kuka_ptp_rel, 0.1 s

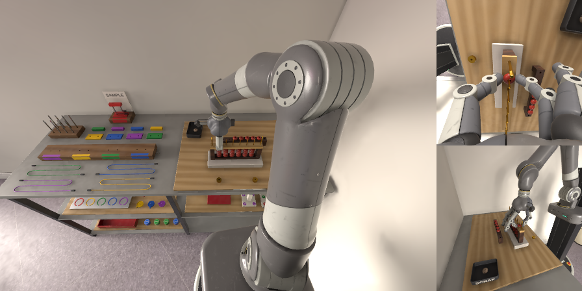R joints 16 19 27 111 -28 57 10, 557 57 160, 6 -1 -100, 99 -14 6, 25, tips 0 -25 176, 30 95 176, 0 23 178, -30 96 176. Torso joints 758. Base. Camera 17 145 774, 65 -10 -76, -15 -99 0

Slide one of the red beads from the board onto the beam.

PTP_REL {A1 0.00, A2 -0.05, A3 0.01, A4 0.05, A5 0.02, A6 -0.02, A7 0.01}
GRIP(31.2)
SET_thumb({thumb_x 0.0, thumb_y -1.6, thumb_z 0.0})
SET_middle({middle_x 0.0, middle_y 1.8, middle_z 0.1})
